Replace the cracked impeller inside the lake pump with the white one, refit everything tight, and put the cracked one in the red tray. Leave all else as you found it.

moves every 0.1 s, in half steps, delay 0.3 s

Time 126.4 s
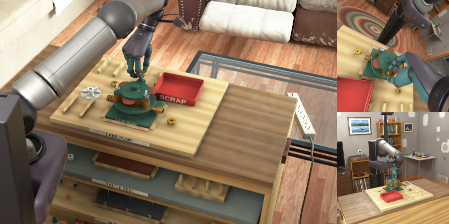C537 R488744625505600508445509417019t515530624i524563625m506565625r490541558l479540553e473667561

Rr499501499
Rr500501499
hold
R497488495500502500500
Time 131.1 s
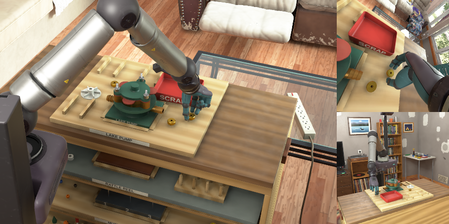C537 R528767605495600492554509584035t515522624i524572625m507572625r490540566l479539559e476648537

R413402510509500496500
R394418512509500496500t500497501
R377442514509500496500
R369462516509500496500
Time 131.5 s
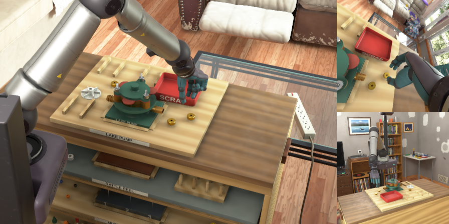C537 R525753605497600495554506584029t515526624i523570625m507570625r490540566l479539559e466637532

R367484515509500496500r500500499
R373502514507500496500
R394520510507500496500
R419530507505500497500
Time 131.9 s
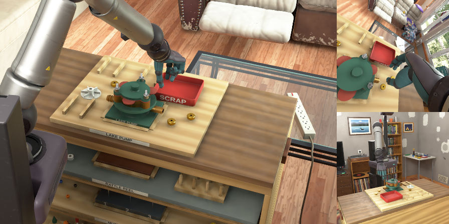C537 R505739609501600501554499584032t515523625i524570626m507570626r490540567l479539559e451627529

R453526501
R479516497
hold
hold
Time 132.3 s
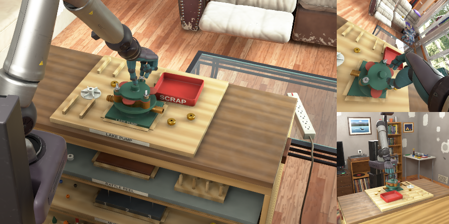C537 R486741612504600505554494584032t515523625i524570626m507570626r490540566l479539559e441624530

R502504495
hold
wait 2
R504504494
hold
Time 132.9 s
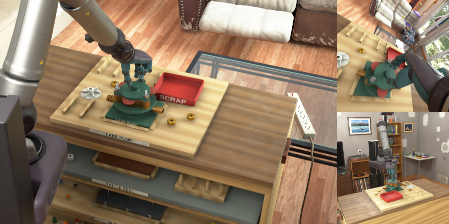C537 R483742612504600505554494584032t515523625i524570626m507570626r490540566l479539559e440624532

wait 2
R502518495
R502534495503500501500
R502540495
R502534495
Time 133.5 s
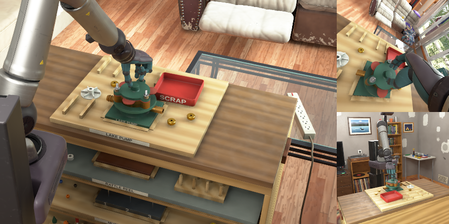C537 R483742612504600505554494584032t515523625i524570626m507570626r490540566l479539559e441624532

R502522495
hold
hold
Rt500506500i500494500m500494500
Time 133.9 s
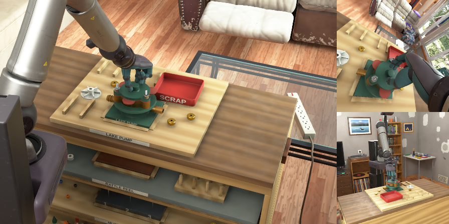C537 R484747612504600506554493584032t515523625i524570626m507570626r490540566l479539559e445626533

R502504495
Ri500493500m500494500
Rt500506499i500493499m500493499
Rt500503499i500493499m500493499
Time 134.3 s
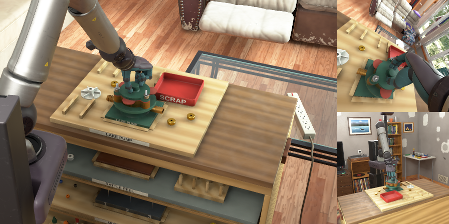C537 R483748612504600506554493584031t515524625i524569626m507569626r490540566l479539559e446626534

Rt500505499i500497499m499497499
Rt501515496i499494498m499494497r500500498l500500499
Rt502525492i498490497m499490495r500500497l500500497
Rt503527490i498488496m500488494
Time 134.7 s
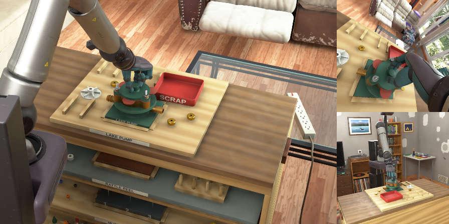C537 R484748612504600506554493584020t515527625i524562626m507562626r490540566l479539559e446627534

Rt503527490i497487495m500487494r500500497
Rr500500497l501501498
Rt503526491l501501498
Rr500500497l501501498
Rl500500498
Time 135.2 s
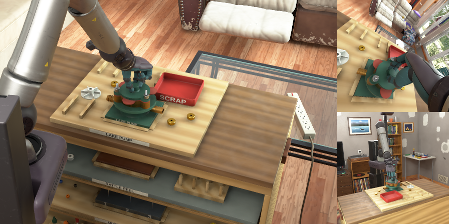C537 R484749612504600506554493584017t515530624i524561625m507562625r490540563l479539556e447627534

Rr500501497l500500498
hold
Rr500501498l500501498
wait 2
R502492495r499501499
